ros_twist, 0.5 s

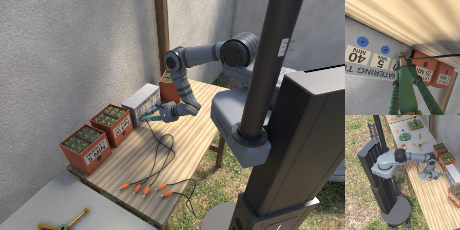R 507 395 857, 50 74 -44, -56 -12 -82, 19. Base. Camera -386 442 1590, 75 -17 -63, -26 -97 -4

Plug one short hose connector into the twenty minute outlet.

twist: {linear: {x: 0.002, y: 0.017, z: 0.005}, angular: {x: -0.38, y: -0.41, z: -0.01}}
gripper: {position: 0.008}
cmd_vel: {linear: {x: 0.000, y: 0.000}, angular: {z: 0.000}}
